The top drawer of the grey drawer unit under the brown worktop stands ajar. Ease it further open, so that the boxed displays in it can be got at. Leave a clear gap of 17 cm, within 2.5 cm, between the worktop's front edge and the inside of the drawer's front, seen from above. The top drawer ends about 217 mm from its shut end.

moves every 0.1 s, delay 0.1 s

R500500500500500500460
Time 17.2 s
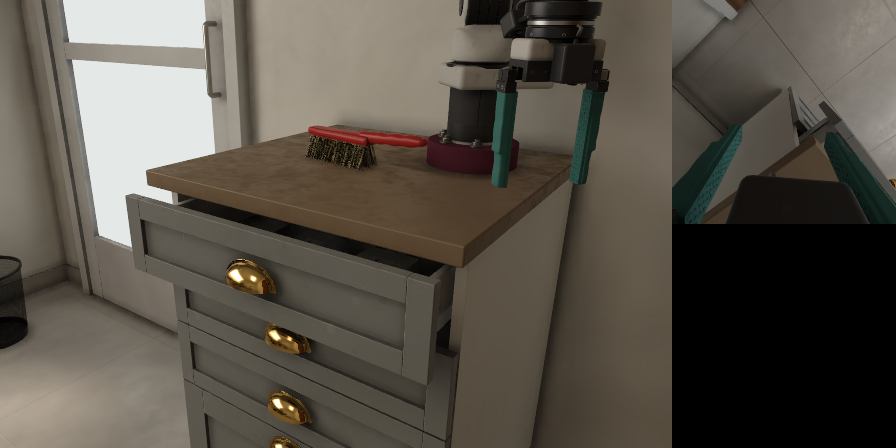C520 R555541393500600500402500482080

R493500505500502500460
R481500512500506500460
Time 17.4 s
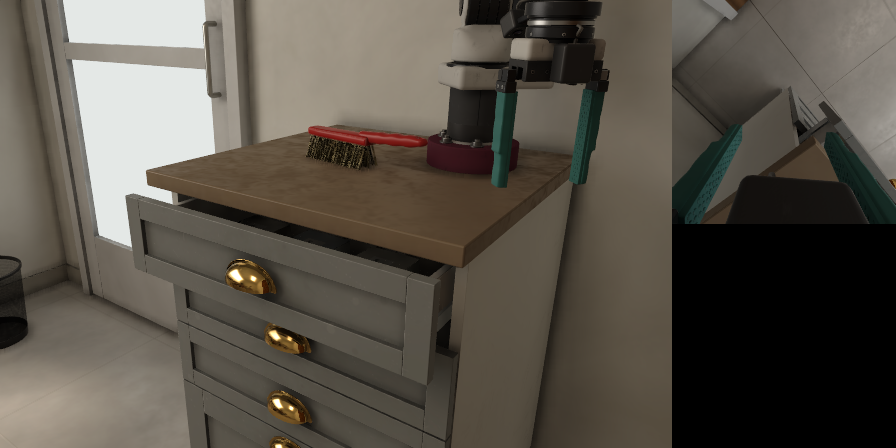C520 R554541394500600500401500484066

R468500519500510500460
R458501526500512500460
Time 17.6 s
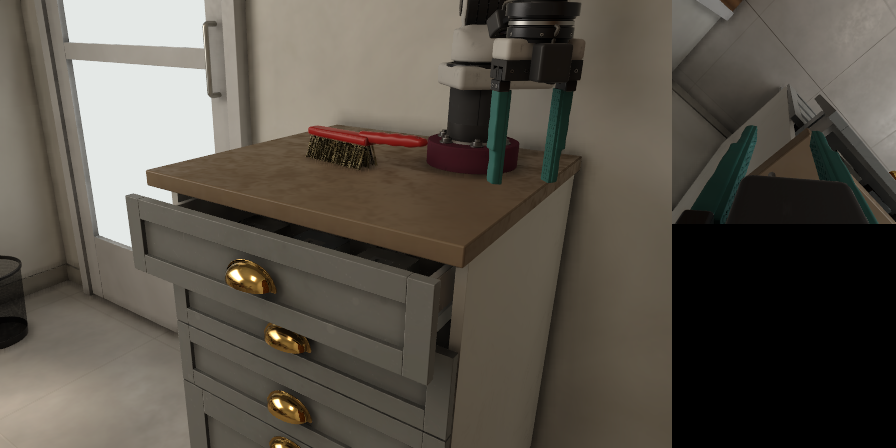C520 R547541398500600499400500491037

R454502529501512500463
R453502530501512501500
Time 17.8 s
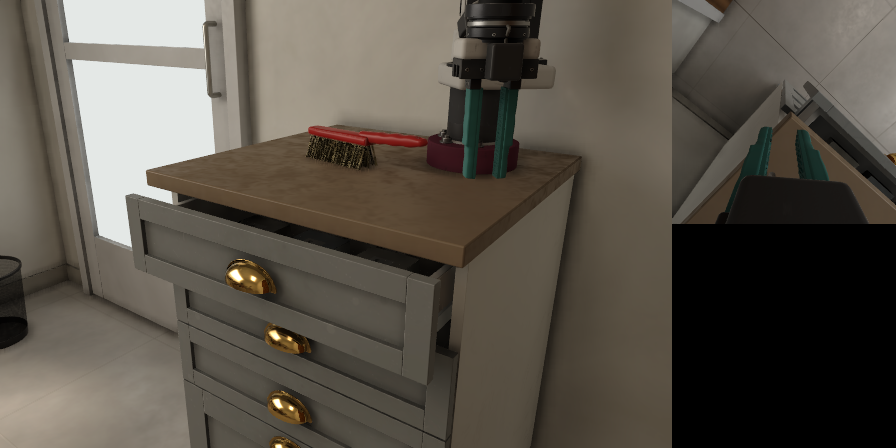C520 R540542402501600499400501498016

R452502530501512501500
R452503530501512501500
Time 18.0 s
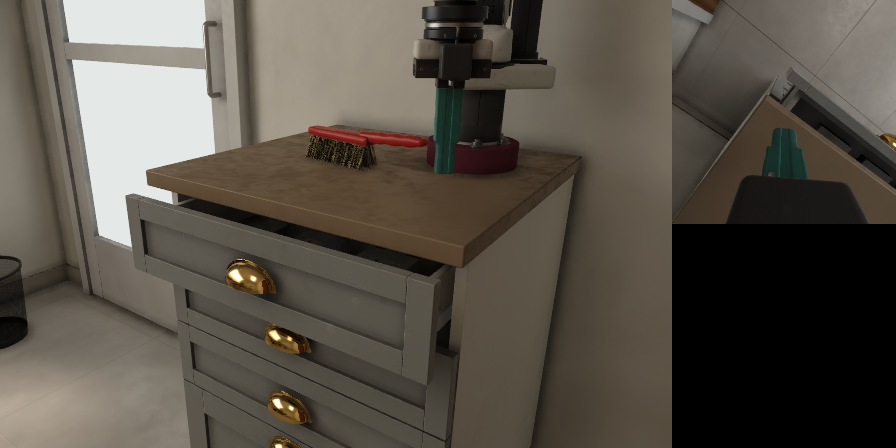C520 R527542411501600499400501509000

R452505530501513501500
R453506530501513501500
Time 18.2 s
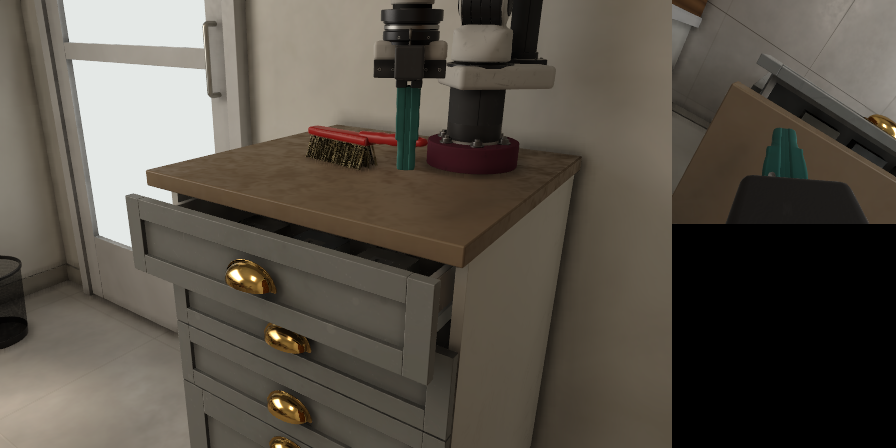C520 R516543417501600499402501519000

R453507529501512501500
R452509529501512501500
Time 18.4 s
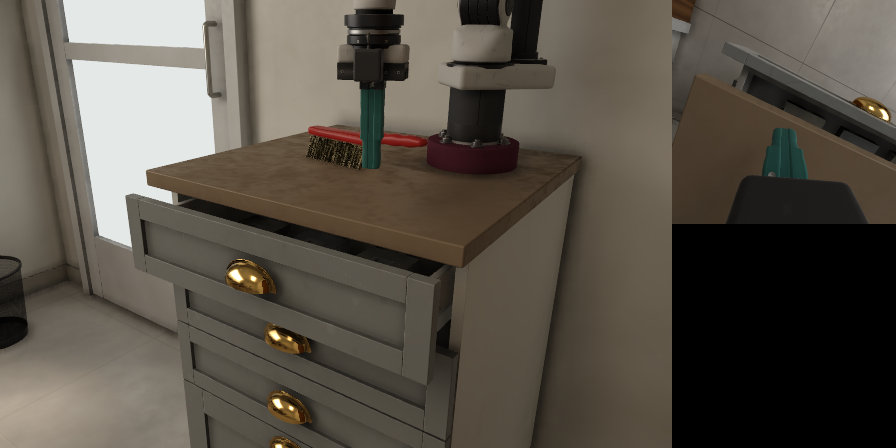C520 R506545423501600499404501528000

R453511529501512501500
R453513530501513501500
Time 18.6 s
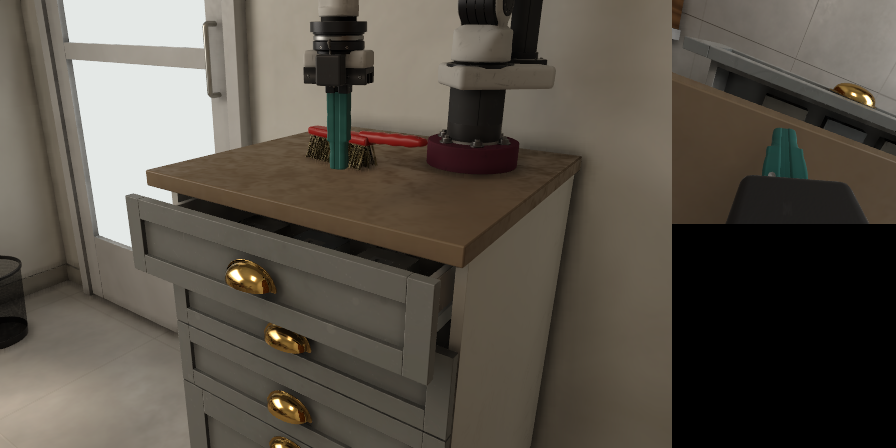C520 R496547430501600500407501537000

R454517529501513502500
R456521527500512502500
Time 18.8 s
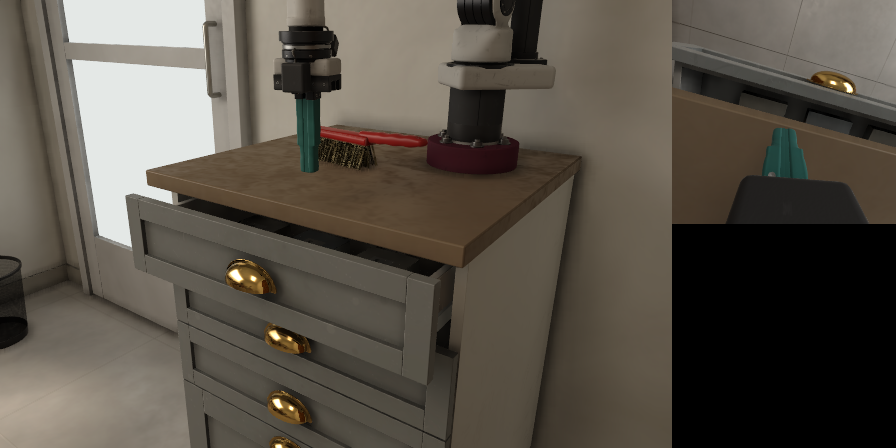C520 R486551436501600500411501546000

R463522523500511501500
R472522517501509501500
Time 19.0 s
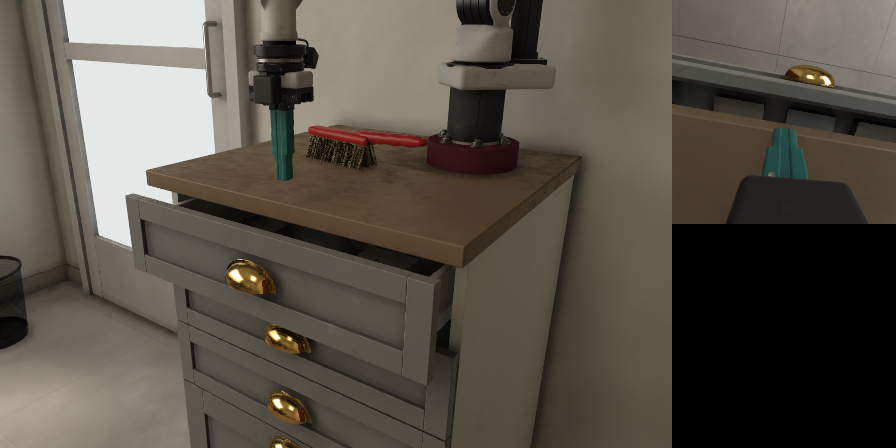C520 R478555441501600499415501553000

R483516510501506501500
R493507504
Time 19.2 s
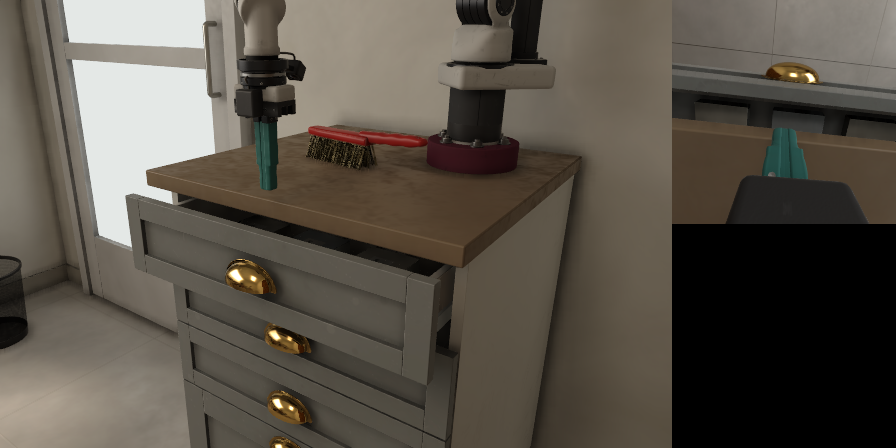C520 R474559444501600500418501557000

R498501501
R500500500500500501500
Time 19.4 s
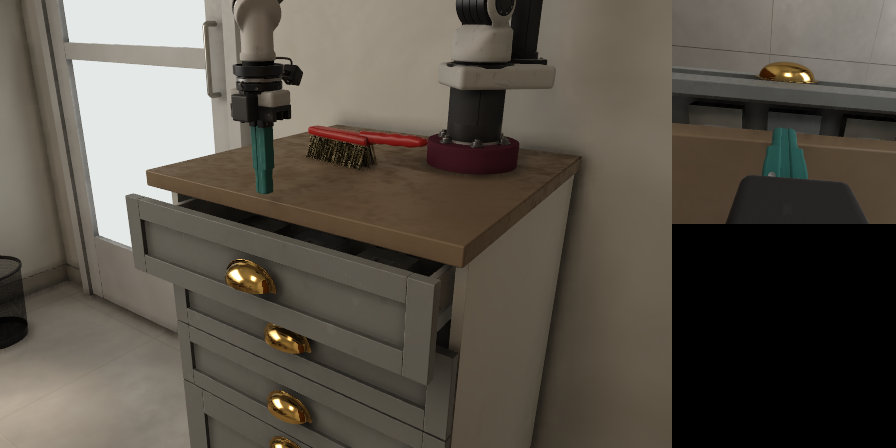C520 R473560444501600500418501558000

hold
hold
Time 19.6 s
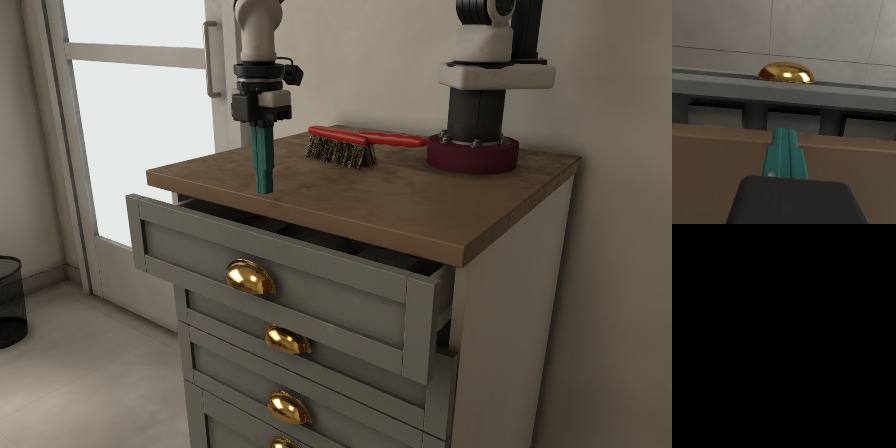C520 R473560444500600500418500558000

R499507499
R498519498500500501500
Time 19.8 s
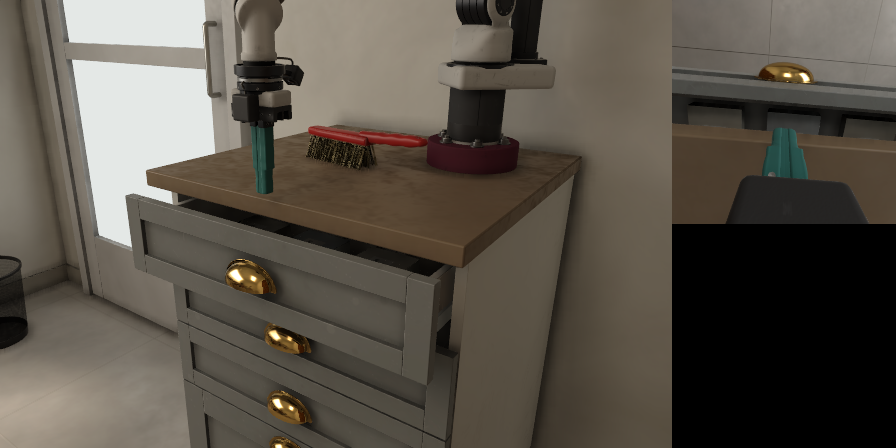C520 R473561444500600500418500558000

R499528498
R500531499
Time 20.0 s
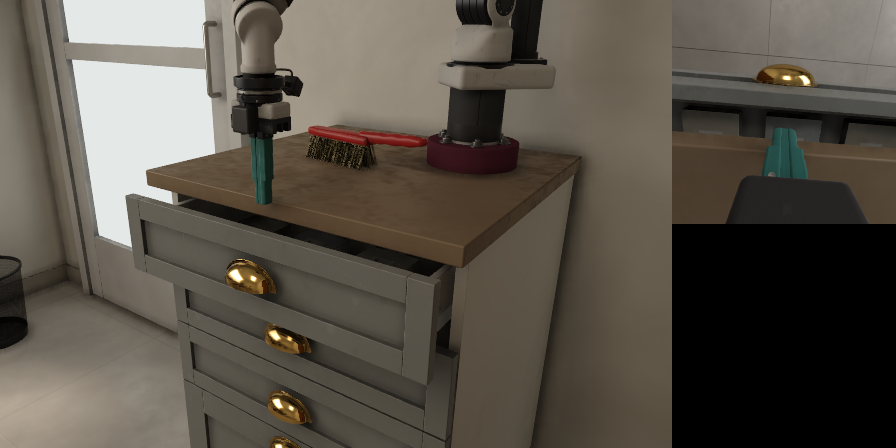C520 R473567443500600500418500558000

R499527500
R498521499
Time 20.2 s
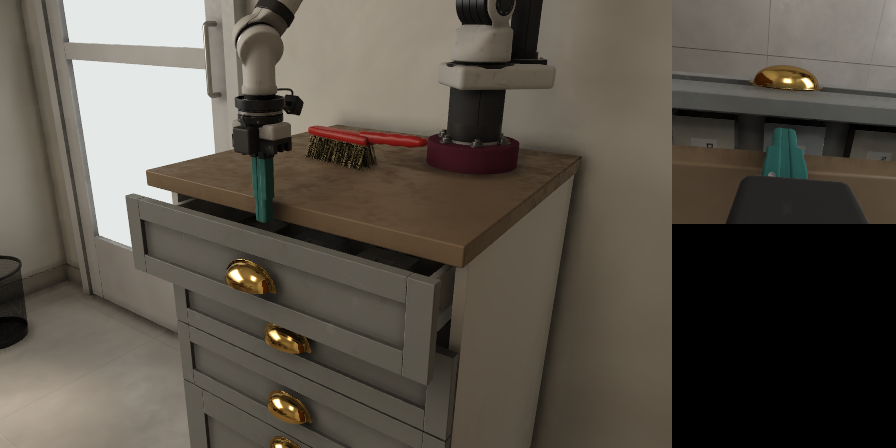C520 R473573443500600500418500558000

R497513496
R495505492
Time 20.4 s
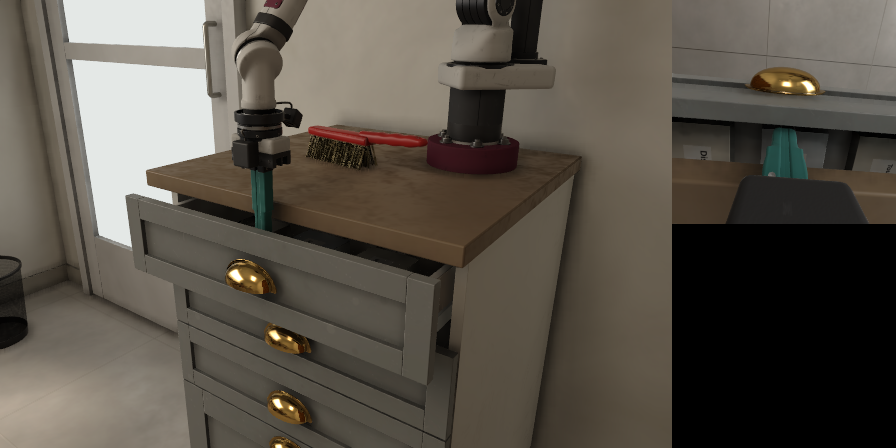C520 R472576442500600500418500558000

R492501489499500501500
R489500485497500502500
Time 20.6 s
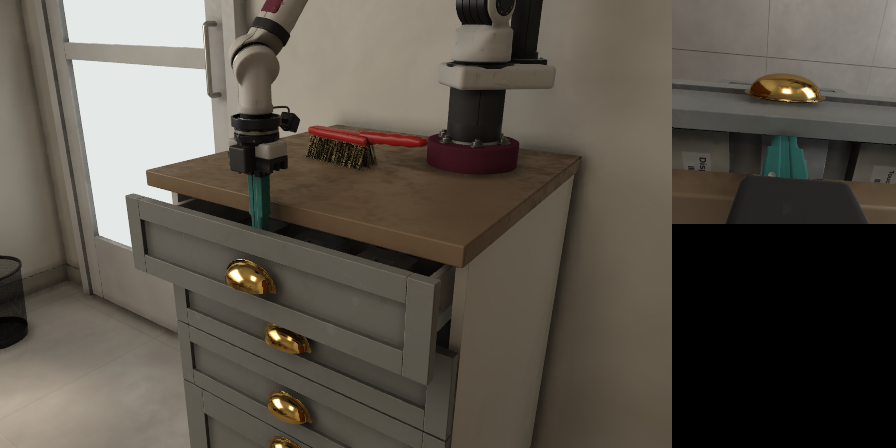C520 R471577440499600500418500558000

R485500479495500503500
R482500474494500504500
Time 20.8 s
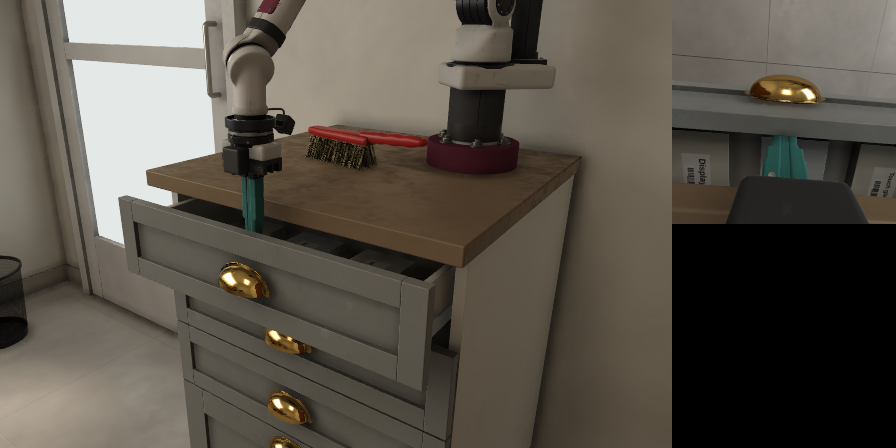C520 R469577437498600498418500558000

R480500472494500505500
R480499472494500505500
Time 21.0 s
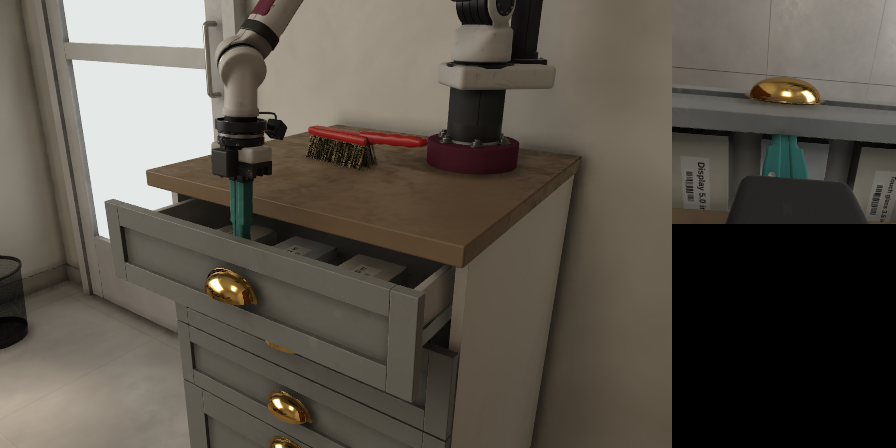C520 R464577430494600492418500558000

R480499472494499505500
R480499472494500505500
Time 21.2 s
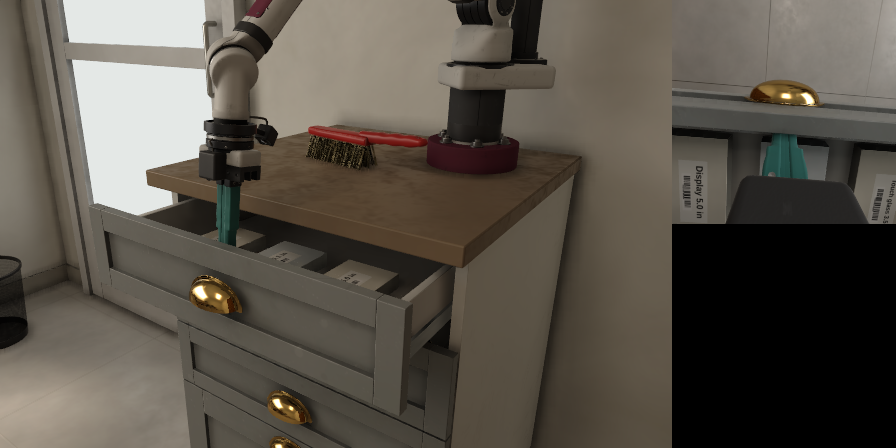C520 R459577424491599488418500557000

R483499475494500504500
R486499480495500503500
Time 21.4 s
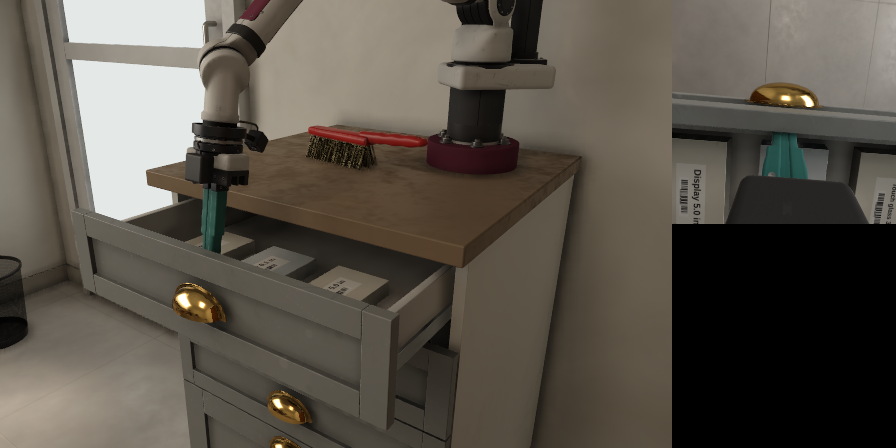C520 R455577418488598484418500557000

R490500485496500502500
R493500490498500502500
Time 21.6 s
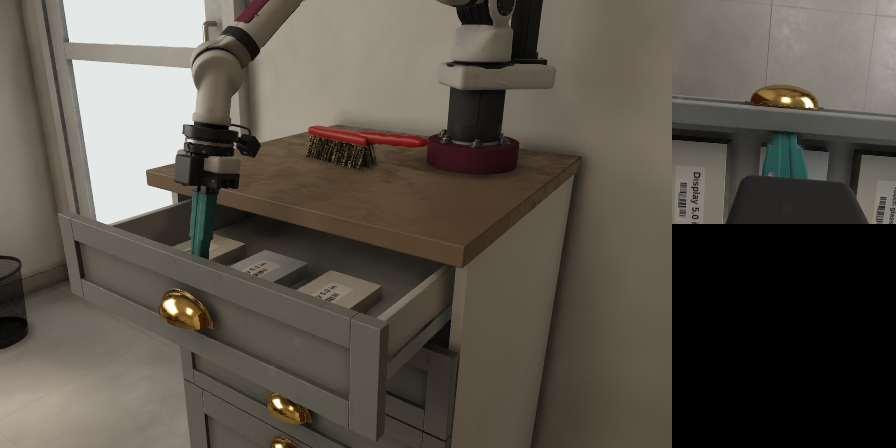C520 R453577415487597481418500558000

R496500495499500502500
hold
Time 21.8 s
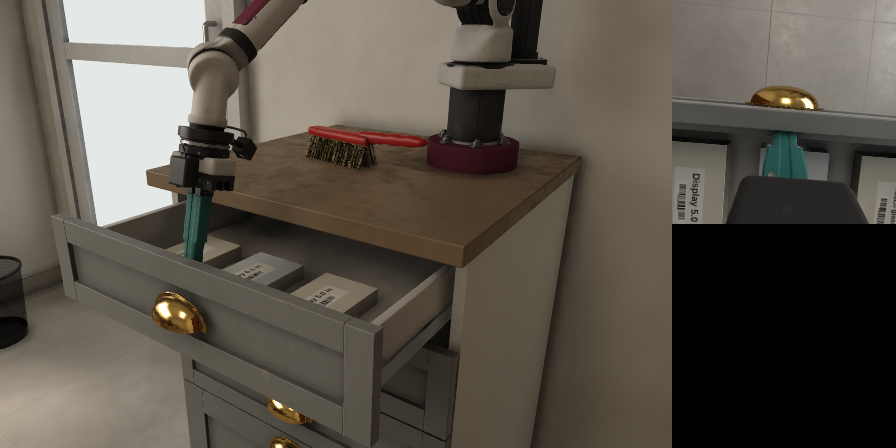C520 R452577414486597481418499558000

hold
R500498500
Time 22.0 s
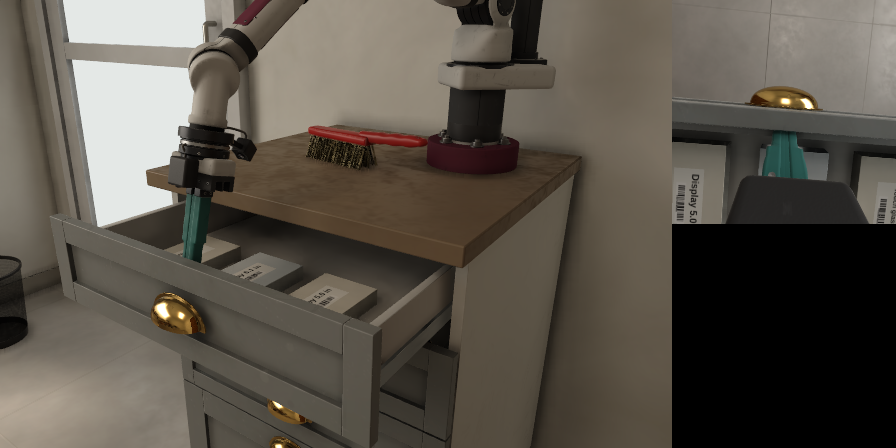C520 R452577414485597480418499558000

R502491503
R505481507500500500540
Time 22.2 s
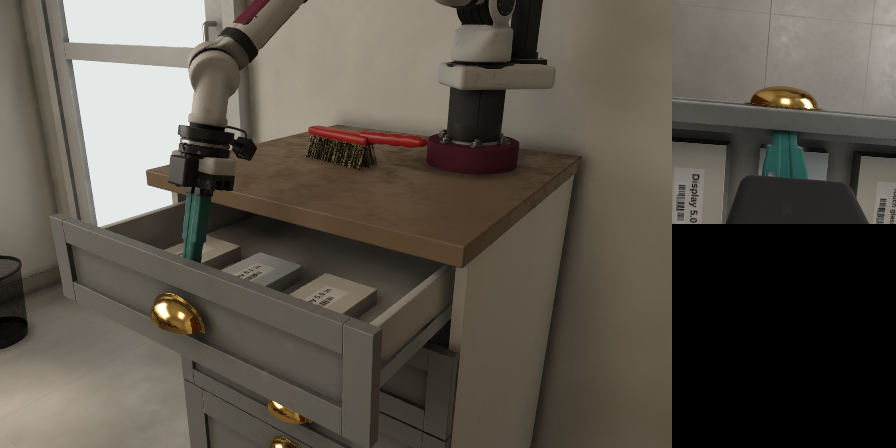C520 R452575414485597480418499558000

R507469510500500499540
R507458510500500499540
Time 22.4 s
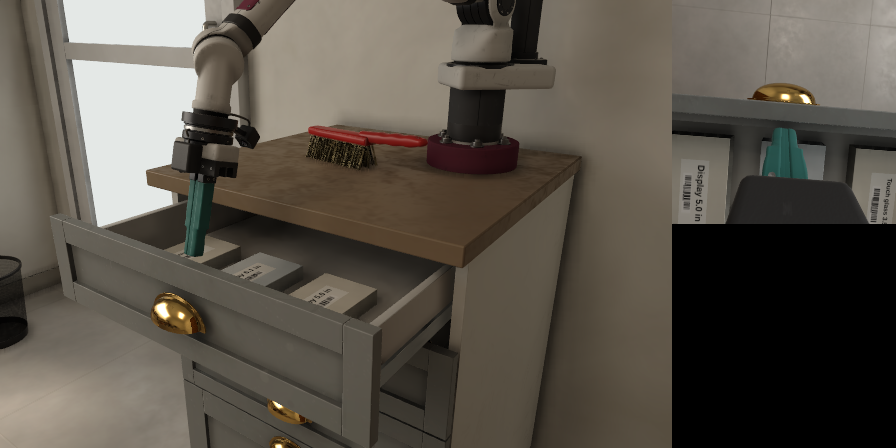C520 R454568416485597480418499558003

R508453511500500499540
R508453512501500499540
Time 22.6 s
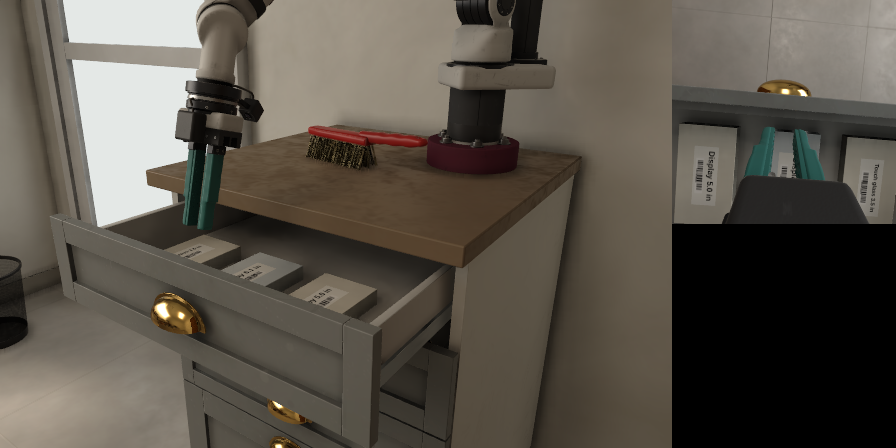C520 R455558418485597479418500558032

R506463509501500499540
R505473507501500499533
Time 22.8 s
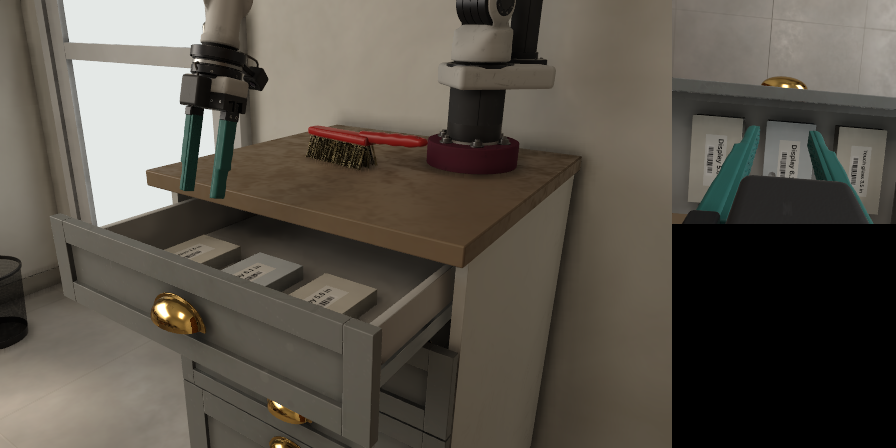C520 R457549420485597479418500558061

R503486504
hold
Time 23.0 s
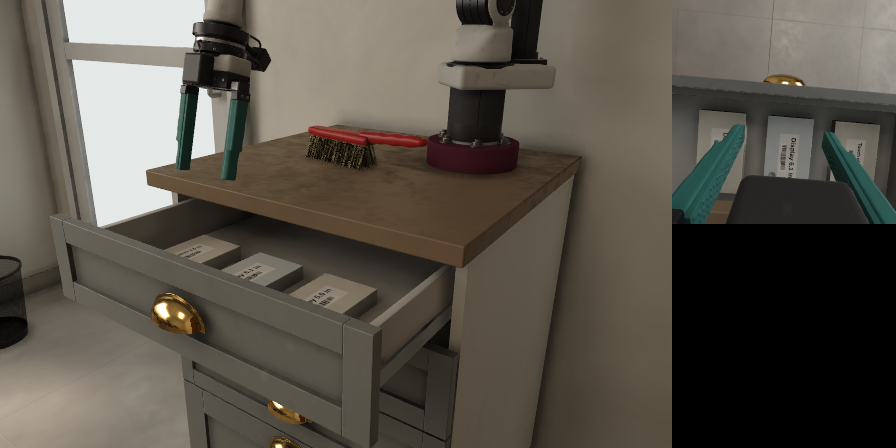C520 R457546421485597480418500558080

hold
hold
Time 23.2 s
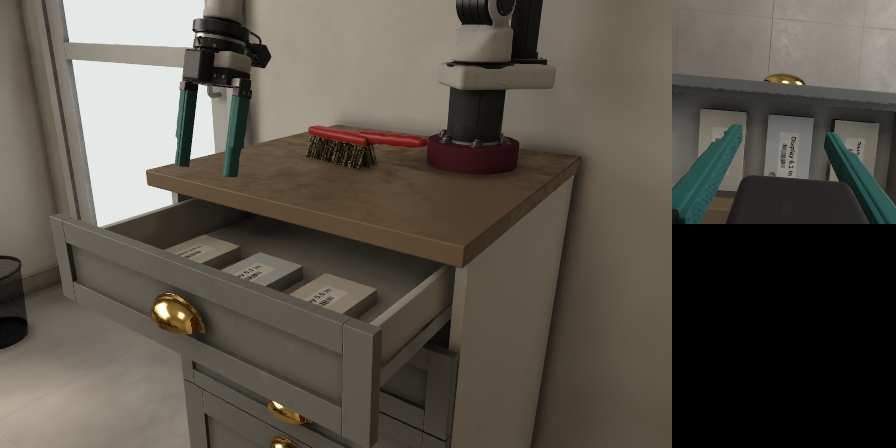C520 R458546421486597480418500558080

hold
hold
hold
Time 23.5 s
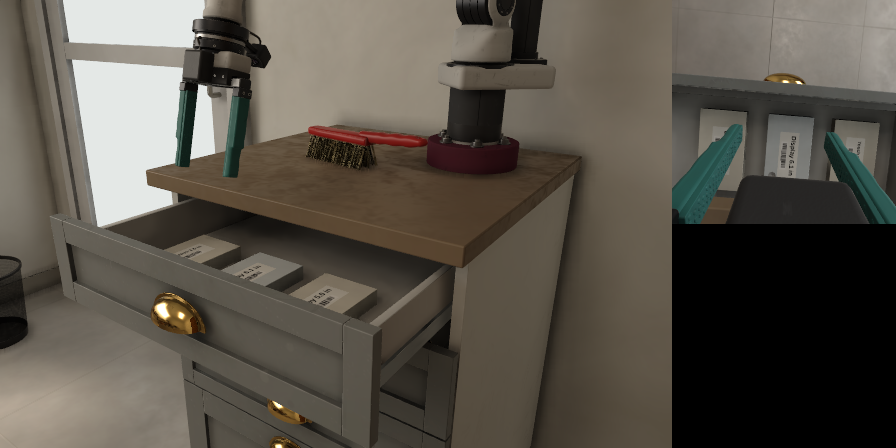C520 R458546421486597480418500558080

hold
hold
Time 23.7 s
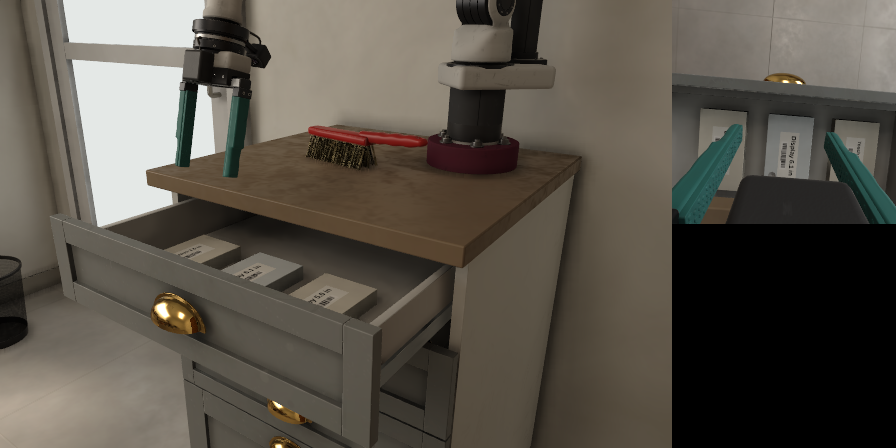C520 R458546421486597480418500558080

hold
hold
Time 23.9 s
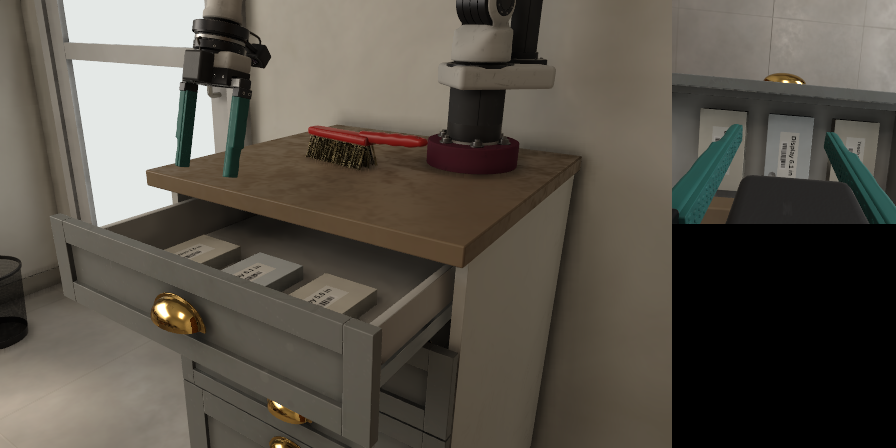C520 R458546421486597480418500558080

hold
hold
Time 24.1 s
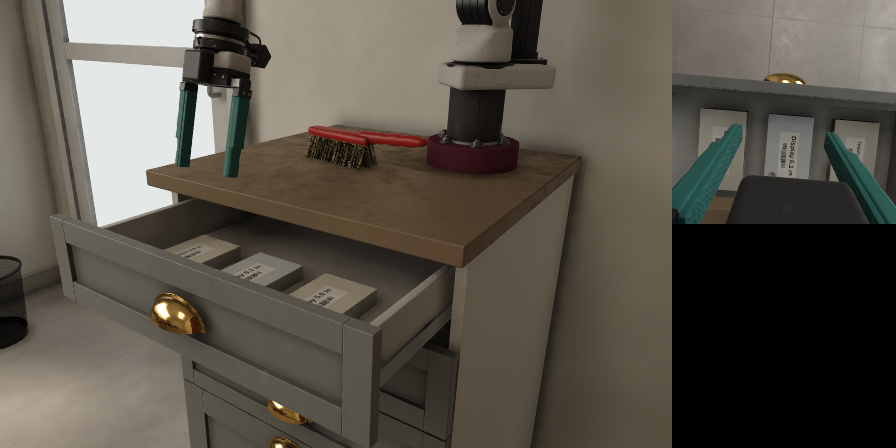C520 R458546421486597480418500558080

hold
hold
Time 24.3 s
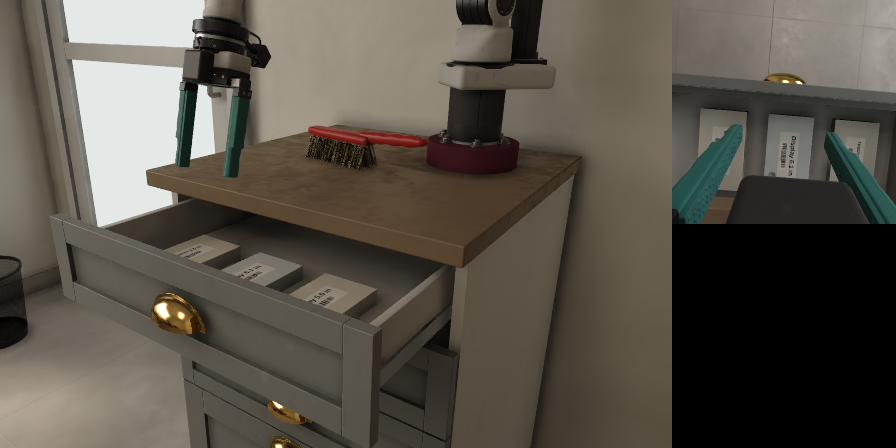C520 R458546421486597480418500558080

done
